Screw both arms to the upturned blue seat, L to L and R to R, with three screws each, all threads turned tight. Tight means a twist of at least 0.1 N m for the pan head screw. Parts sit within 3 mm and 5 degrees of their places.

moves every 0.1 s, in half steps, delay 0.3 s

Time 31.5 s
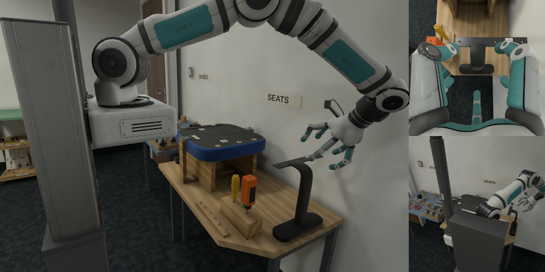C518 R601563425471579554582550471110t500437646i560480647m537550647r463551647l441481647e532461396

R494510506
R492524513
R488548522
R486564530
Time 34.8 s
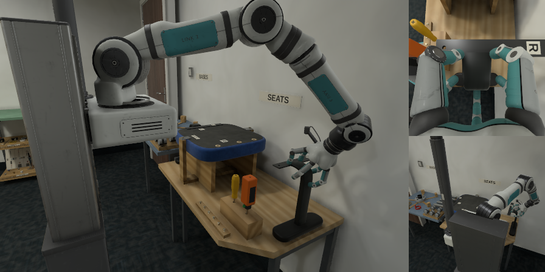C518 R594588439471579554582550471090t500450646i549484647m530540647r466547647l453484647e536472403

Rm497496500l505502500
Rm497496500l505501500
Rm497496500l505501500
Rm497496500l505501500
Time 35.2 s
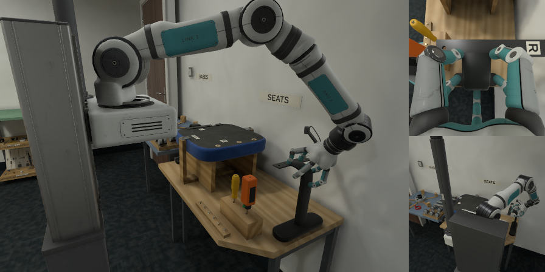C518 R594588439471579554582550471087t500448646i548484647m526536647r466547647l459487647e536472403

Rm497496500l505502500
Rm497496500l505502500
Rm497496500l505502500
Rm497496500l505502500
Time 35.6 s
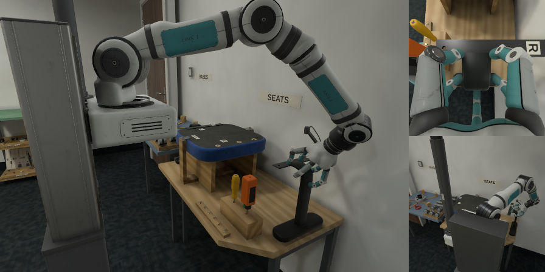C518 R594588439471579554582550471083t500449646i548484647m522531647r466547647l465488647e536472403

Rm497496500l505502500
Rm497496500l505502500
Rm497496500l505501500
Rm497496500l505501500
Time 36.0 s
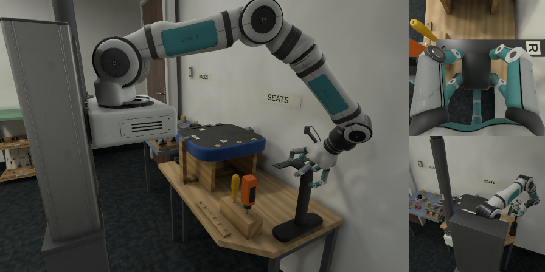C518 R594588439471579554582550471079t500449646i548484647m519526647r466547647l471491647e536472403

Rm497496500l505502500
Rm497496500l505502500
Rm497496500l501500499
Rm497496500l500500499
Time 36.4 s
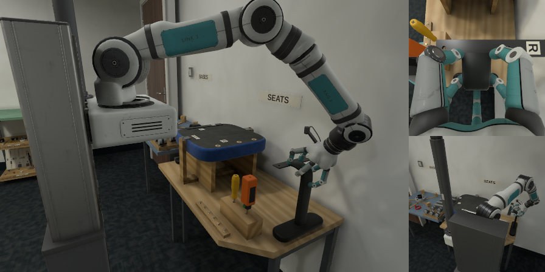C518 R594588439471579554582550471075t500449646i548484647m516521647r466547647l477492647e536472403

Rm496495500
Rt500502500i496501499m498497498r502497500l505502498
Rt500506499i491503498m496494495r506493499l510504496
Rt500510498i487504497m493491493r509488498l514505493
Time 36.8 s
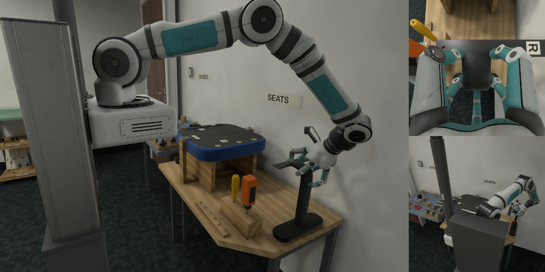C518 R594588439471579554582550471072t500449646i548484647m513517647r466547647l477492647e536472403

Rl513504494
Rl511504495
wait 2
R497488499t500507499i489503498m494493496r507490499l509503495
R497480502t500506499m495494496l509503496
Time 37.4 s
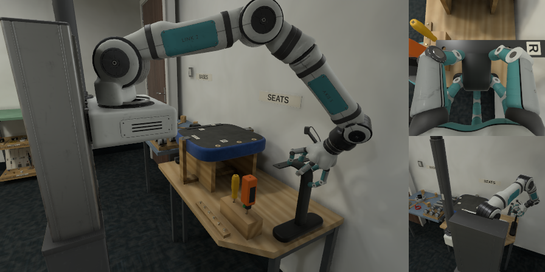C518 R594589439471579554582550471068t500451646i546485646m512515646r467546646l481493646e536472403

R492472510i490502498r506490499
R487470520i491501499m496493496r507491499l509502496
R478474536
R466484553t500505500m496494497
R454492576r506491499l509503496
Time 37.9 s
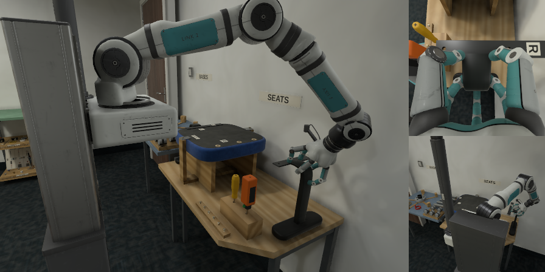C518 R593586441471579555582550471068t500451646i546486646m511516646r466547646l480494646e534468404

R445494588r506490499
R441494596t500504499r506491499
R439494600r507490499
R439494600
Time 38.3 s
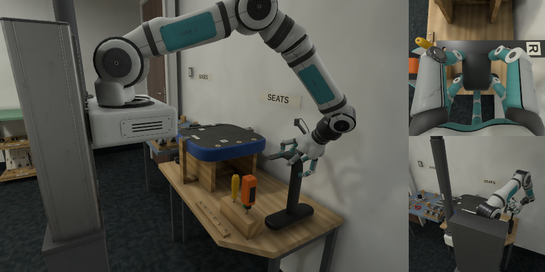C518 R586584454471579554582550471068t500452646i546486646m512517646r466547646l480494646e531461412

R440492599
R439494597
R440494594
R442496579
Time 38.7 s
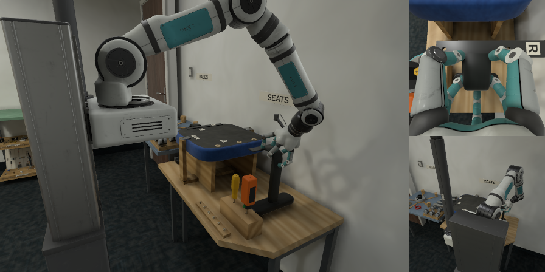C518 R575584473471579554582550471068t500452646i546486646m512517647r466547646l479494647e528457422

R444496560
R448498534
R453498512
R463498498
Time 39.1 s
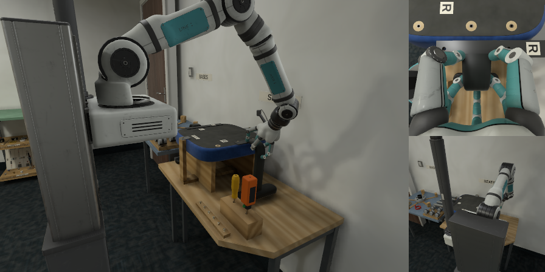C518 R561584495471579554582550471068t500452646i546486646m512517647r467547646l479494647e521454435

R473498496
R488496496
hold
R499494496i492502499r506491499
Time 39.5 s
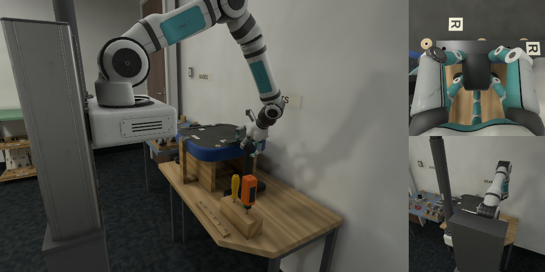C518 R552585499471579555582550471068t500452646i546486646m512517647r467546646l479494647e518451437

hold
hold
hold
R499494496499500498500
